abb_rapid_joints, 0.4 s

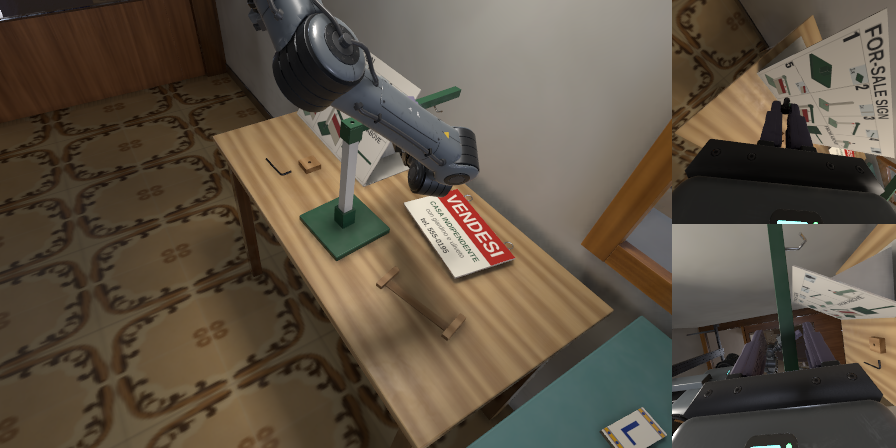R joints 16 51 -43 62 -68 67 -105, 373 -282 298, 17 99 0, 0 0 -100, 52. L joints -47 28 -35 136 46 -54 -123, 196 198 258, 42 0 -91, 78 -50 37, 12. Torso joints 630. Base. Camera 2 -992 790, 20 65 -74, 96 -27 3
T_ROB_R: MoveAbsJ [16.0,51.1,-43.3,61.6,-68.4,66.8,-104.7], vmax, fine, tool0;
T_ROB_R: g_MoveTo 51.8;
T_ROB_L: MoveAbsJ [-46.7,27.9,-34.6,135.8,45.9,-54.3,-123.3], vmax, fine, tool0;
T_ROB_L: g_MoveTo 12.0;
Set_torso [630.4];
Set_base [0.0,0.0,0.0];

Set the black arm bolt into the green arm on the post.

T_ROB_R: MoveAbsJ [25.2,59.5,-53.7,63.0,-69.3,73.4,-107.1], vmax, fine, tool0;
T_ROB_L: MoveAbsJ [-45.8,28.6,-34.6,138.4,25.6,-55.0,-97.1], vmax, fine, tool0;
T_ROB_L: g_MoveTo 0.0;
